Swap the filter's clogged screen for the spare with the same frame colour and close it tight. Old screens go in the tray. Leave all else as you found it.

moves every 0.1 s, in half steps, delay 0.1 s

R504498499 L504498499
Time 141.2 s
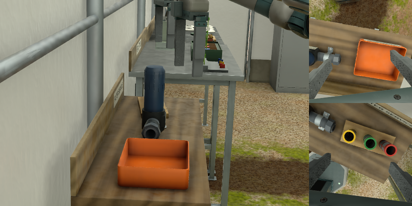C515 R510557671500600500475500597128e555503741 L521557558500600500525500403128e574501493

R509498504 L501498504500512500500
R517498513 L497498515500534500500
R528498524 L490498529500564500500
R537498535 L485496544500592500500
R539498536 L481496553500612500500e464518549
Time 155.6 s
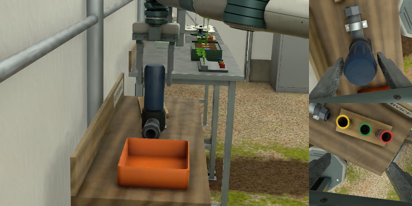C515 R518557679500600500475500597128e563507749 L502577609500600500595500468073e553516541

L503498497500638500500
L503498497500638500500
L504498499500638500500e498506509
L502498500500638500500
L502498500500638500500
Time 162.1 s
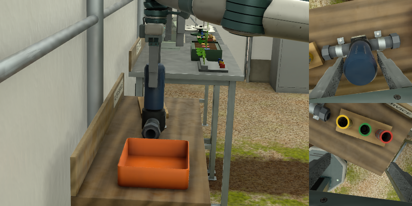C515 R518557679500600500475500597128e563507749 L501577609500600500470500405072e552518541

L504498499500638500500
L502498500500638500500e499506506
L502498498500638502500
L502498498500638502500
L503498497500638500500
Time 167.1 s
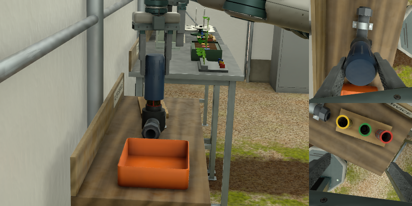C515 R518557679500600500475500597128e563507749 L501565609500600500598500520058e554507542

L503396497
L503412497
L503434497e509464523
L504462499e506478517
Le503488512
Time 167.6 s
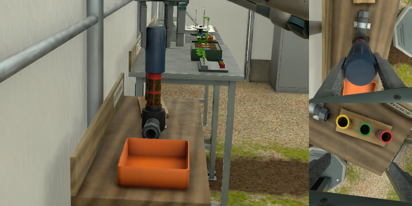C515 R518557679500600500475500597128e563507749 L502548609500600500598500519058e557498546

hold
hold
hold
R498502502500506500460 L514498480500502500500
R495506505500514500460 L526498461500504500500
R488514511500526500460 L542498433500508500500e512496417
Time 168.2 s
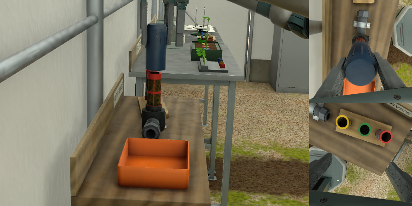C515 R517558679501600500478500598093e563507749 L503548607500600500598500519058e557497542

R483518514500534502479 L554498414500510500500e524480398
R477520517500540502500 L564508401500510500500e531482384
R478522519500542500500 L568520401502512498500e533496382
R476524520500544500500 L561546408502512498500
R476524522500544500500 L552572421500514498500
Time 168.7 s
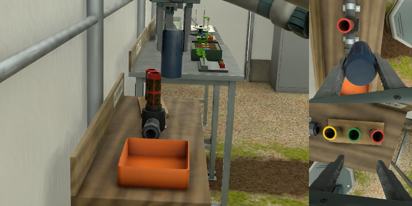C515 R512562683500600500507500600072e563509750 L515551587499600500599501510058e563495517

R474524520500542500500 L538598440500512498500
R474524522500542502500 L528610461500512498500
R476524520500542502500 L517618478500510498500
R478524521502544502500e498502498 L510620490500508500500
R476522520500544500500 L505618495500508500500
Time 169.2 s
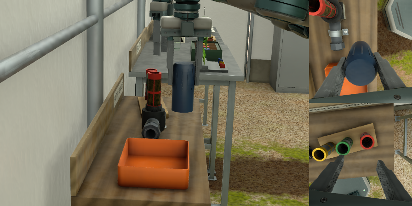C515 R507568688500600500539500592072e563512751 L520575579500600500600500502058e564509506

R476522520500542500500 L503612497500506500500e489566496
R477522517500540500500 L503594497500506500500e492552500
R480520519500538500500 L504572499
R483516514500532502500 L504548499
R488510511500524502500 L504530499500502500500
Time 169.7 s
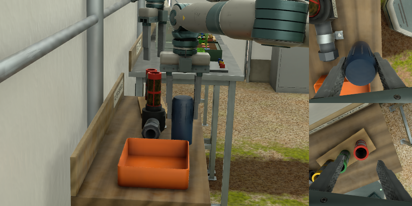C515 R501573692501600499564500577072e563513751 L521595579500600500600500498058e562520505

L502514500
L502504500
hold
hold
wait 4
R502498498500500500494 L502500500500500500518
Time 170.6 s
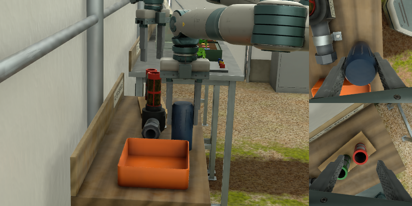C515 R500574693500600500568500573072e563513751 L521597579500600500600500498058e562522505

hold
hold
R503496497
R503506497 L503486497
R503522497 L503466497
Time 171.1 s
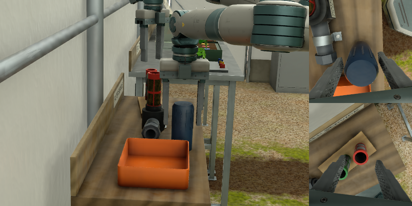C515 R500574693500600500568500573066e563513751 L521597579500600500600499498076e562522505

R502542498 L502436498
R502556500 L502410500
R502564500e496516501 L498390502
R504568499 L496378509
R503564497 L486386528
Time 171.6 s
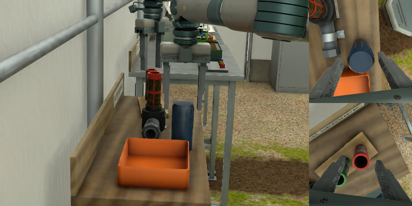C515 R500585693500600500568500573066e562517751 L520581579500600500600500498076e563511506

R503554497 L469404554
R502538500 L452434579e471464599
L442462595e465480617
L437490602500500502500e465496625
L438508604
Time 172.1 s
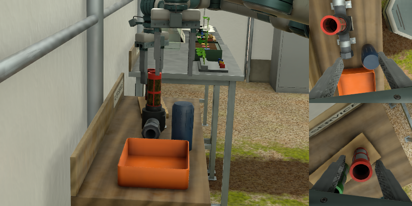C515 R500595693500600500568500573066e562519751 L511565593501600500600499498076e558504526

L447532590
L461562564
L479580533
L491576512
L500552502
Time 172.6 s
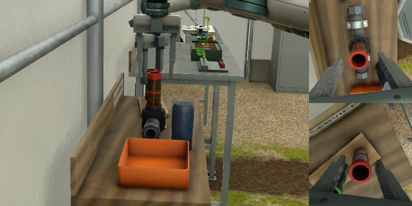C515 R500595693500600500568500573066e562520751 L502576609501600500600499498076e553512541

hold
L504506499
hold
hold
hold
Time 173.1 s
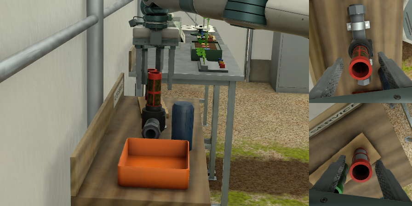C515 R500595693500600500568500573066e562520751 L502580609500600500600500498076e553514541

R502498498500500500470 L502498498500500500460
L502498498500500500460
L504498499500500500463
L504498499
R504484499 L504486499
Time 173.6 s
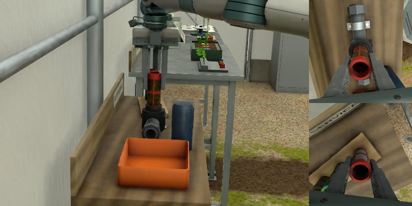C515 R500595693500600500568500573038e562520751 L502581609500600500600500498039e553514541

R504464499 L502466498
R502430500500500500497 L503440487e506466501
R502400498 L503420469e511454487
R502376498 L504422436
R503366497e497452486 L505444405
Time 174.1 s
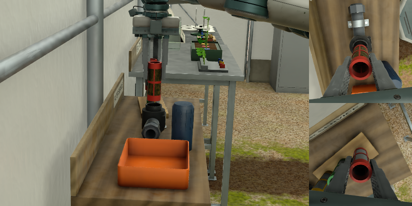C515 R500580693500600499568500573038e563515751 L501569605500600500600500498039e555507538

R503366487502500500500e491446479 L504472380
R503372469 L503488370
R504398438 L503496368
R503434405 L505498368
R503468378 L505498368e533506410
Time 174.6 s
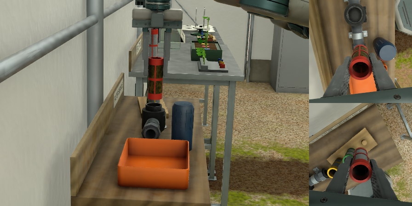C515 R500556684500600500568500573038e558504744 L502566578500600500600500498039e560506516

R504488366e439462421 L505498368e534504416
R506496361e440464417 L503500370e538506422
R506498363e443466412 L505504370e536512424
R506498363e444472406 L505520376e535522428
R506498361e444474400 L505544384e532534435
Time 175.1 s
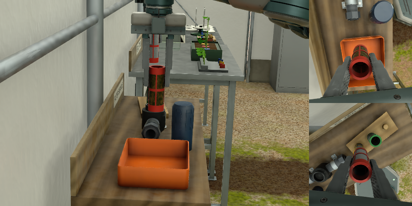C515 R501555655501600501568499573038e546496726 L502567550500600500600500498039e569508497

R506498361e448478395 L504570407e523546446
R504498362e451480390 L503592434e513554460
R504498364e454482387 L504592462
R504504366e457488385 L502580483
R504520374e461502392 L503550493
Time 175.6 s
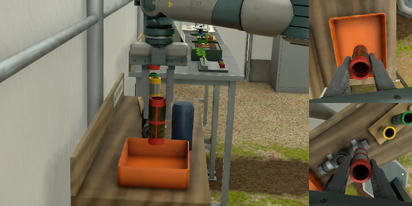C515 R501555625501600501568499573038e536491703 L502584536500600500600500498039e573517488

R506544390e464516404 L502526500
R504562417e472524429
R503564452e478530458
R502548481
R503526497
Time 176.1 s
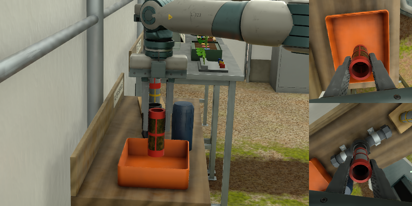C515 R501566608501600501568499573038e530494689 L502588536500600500600500498039e573519488

R502508502
hold
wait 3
R502498502 L502498502
R503498503 L503498503
hold
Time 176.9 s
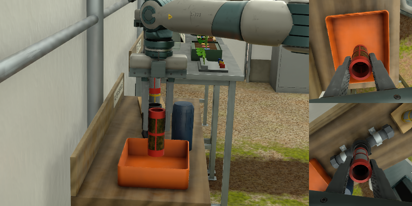C515 R501567608501600500568500573038e530495689 L502588536500600500600500498039e573519488

hold
hold
hold
R502518500 L502516500
R504538499 L502532500
R504550499 L502546500
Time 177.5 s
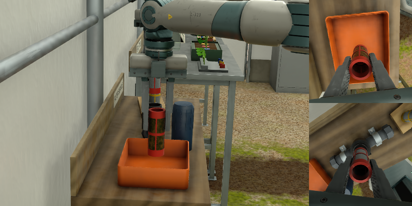C515 R502569609500600500568500573038e529497689 L502589536500600500600500498039e573521488

R502544500 L500546500
R502534502 L502536502
R504528501 L502526502
R502522502 L502512502
R502520502
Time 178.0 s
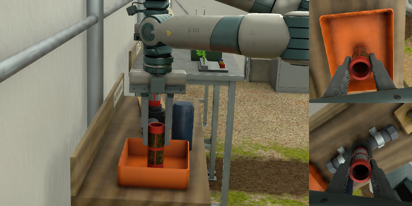C515 R502578609501600500568500573038e528501689 L502598536500600500600500498039e572525488

R502514502
hold
R502500500
hold
hold
R502498500500500500532 L502498500500500500540
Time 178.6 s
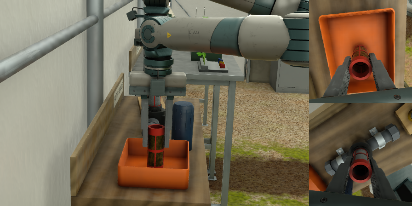C515 R502580609501600500568500573038e528502689 L502598536500600500600500498039e572525488

L502498500500500500540
L502498500500500500531
R502498502
hold
hold
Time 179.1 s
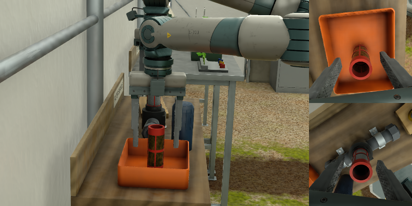C515 R502581609501600500568499573070e528502689 L502598536500600500600500498084e572525488

R502486502 L502486502
R502464500 L502466502
R502434502e510468498 L502436502
R503404505e516452498 L502406502
R508398527 L510394518
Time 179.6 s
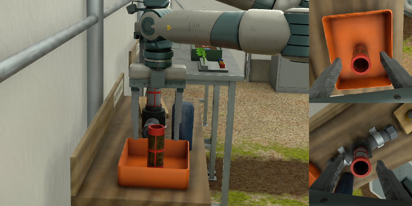C515 R502572609501600500568500573070e529497690 L502590536500600500600500498084e573521488

R518412562 L524402550e493448522
R524444599 L539430581e485456532
R530470622 L547460606e480470537
R532486630500500500500 L551482618e475484543
R532492630 L552496621e472492547
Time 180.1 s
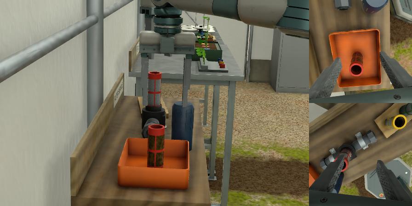C515 R506559628500600500568500573070e537493708 L509576553500600500600500498084e570512493

R533494628 L553498617e471490552
R533494628 L552498613
R533494628 L547498598
R533494628 L536498578
R532494624e566532594 L524498550
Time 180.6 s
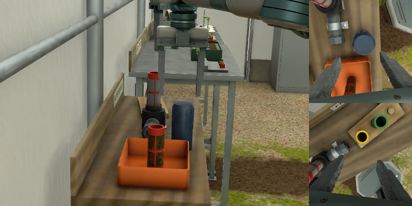C515 R513558657500600499568501573070e550498733 L519576576500600499600500498084e565509504

R531494620e569532587
R528494604e563526572
R525496583e549528554 L503500497
R516496554
hold
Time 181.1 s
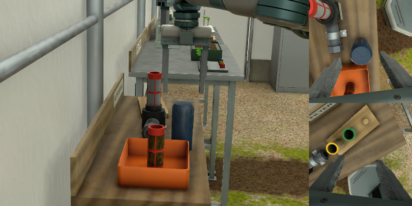C515 R518558678500600499568501573070e563505749 L520576579500600500600500498084e564509506

hold
hold
hold
hold
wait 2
R503496497 L504498499
